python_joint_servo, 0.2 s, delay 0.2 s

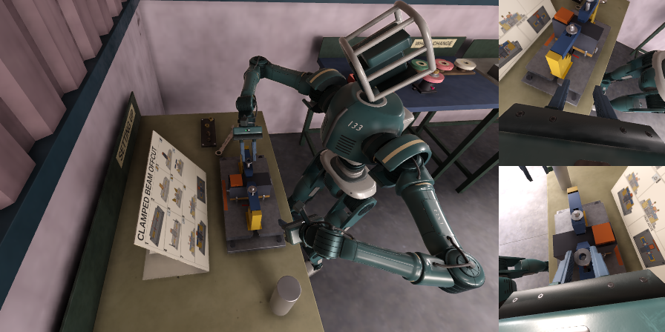R joints 87 59 -88 120 -77 46 -21, 427 -89 184, 18 70 -70, 97 -25 0, 31. L joints 76 73 -75 110 -54 67 -60, 408 206 185, -1 -72 -69, -100 1 0, 44. Torso joints 465. Base. Camera 712 516 896, -29 -60 -75, -92 38 5
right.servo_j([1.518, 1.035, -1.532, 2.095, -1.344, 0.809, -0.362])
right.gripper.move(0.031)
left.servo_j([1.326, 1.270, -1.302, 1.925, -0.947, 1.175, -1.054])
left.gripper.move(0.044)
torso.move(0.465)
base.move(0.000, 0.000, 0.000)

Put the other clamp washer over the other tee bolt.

right.servo_j([1.503, 1.032, -1.540, 2.088, -1.353, 0.804, -0.369])
right.gripper.move(0.000)
